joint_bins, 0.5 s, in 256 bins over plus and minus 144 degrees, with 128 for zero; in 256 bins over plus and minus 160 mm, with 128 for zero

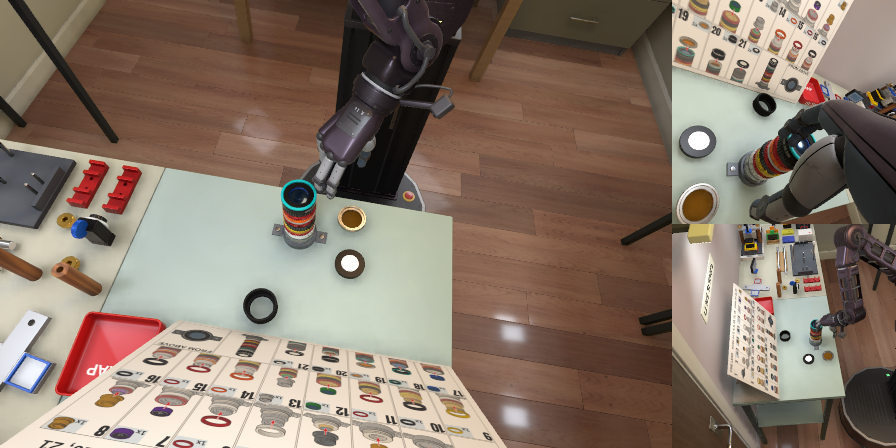R joints 131 10 -135 135 77 -71 153, 393 -70 164, 0 -1 -100, 82 -58 0, 63, tips 12 2 104, 20 77 106, 5 77 106, -8 34 55, -18 33 50. Torso joints 664. Base. Camera 712 -69 621, -46 0 -89, -16 98 8

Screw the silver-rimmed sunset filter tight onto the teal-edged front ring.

117 135 123 133 95 132 112 199 128 128 128 128 128 128 128 128 128 128 128 128 128 128 128 128 128 128 128
